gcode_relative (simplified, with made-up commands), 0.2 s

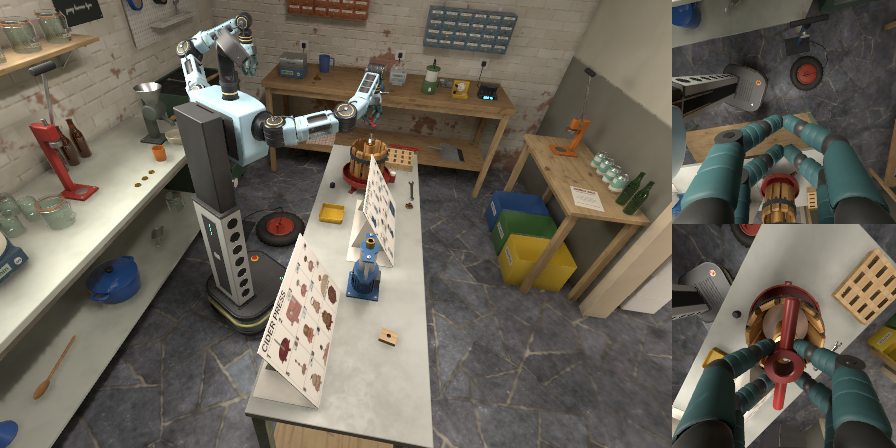R 576 -333 339, 0 0 -100, 91 -40 0, 15, tips 19 -16 130, 19 15 130, -19 16 130, -19 -15 130. L 363 261 458, 0 0 -100, 94 34 0, 0, tips 19 5 130, 19 -8 131, -19 -7 130, -19 6 130. Base. Camera -740 -1153 1022, 61 45 -66, 63 -77 6

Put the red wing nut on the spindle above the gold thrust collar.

T1 G91 G1 X-2.0 Y-5.7 Z-9.5 A0.0 B0.0 C0.0 S0.3
T2 G91 G1 X0.1 Y0.3 Z-0.1
